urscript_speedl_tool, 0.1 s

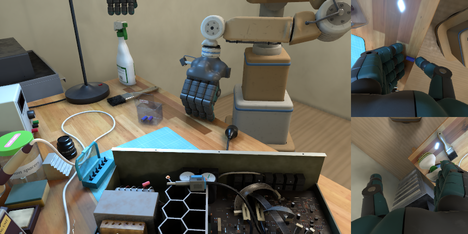R -212 136 1228, 0 100 0, -15 0 -99, 156, tips 0 -96 181, 43 93 184, 14 93 184, -14 93 184, -43 93 184. L 81 428 803, -11 98 -14, 59 18 79, 32, tips 0 30 180, 43 -27 183, 14 -27 183, -14 -27 183, -43 -27 183. Camera 449, -2 49 87, 100 4 0

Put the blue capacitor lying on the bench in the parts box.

speedl(in_tool([0.000, 0.000, 0.000, 0.00, 0.00, 0.00]), a=5) # right
rq_move(0) # right
set_thumb([0.000, 0.000, 0.000]) # right
set_index([0.000, 0.000, 0.000]) # right
set_middle([0.000, 0.000, 0.000]) # right
set_ring([0.000, 0.000, 0.000]) # right
set_little([0.000, 0.000, 0.000]) # right
speedl(in_tool([0.000, 0.000, 0.000, 0.00, 0.00, 0.00]), a=5) # left
rq_move(202) # left
set_thumb([0.000, 0.000, 0.000]) # left
set_index([0.000, 0.000, 0.000]) # left
set_middle([0.000, 0.000, 0.000]) # left
set_ring([0.000, 0.000, 0.000]) # left
set_little([0.000, -0.015, 0.004]) # left
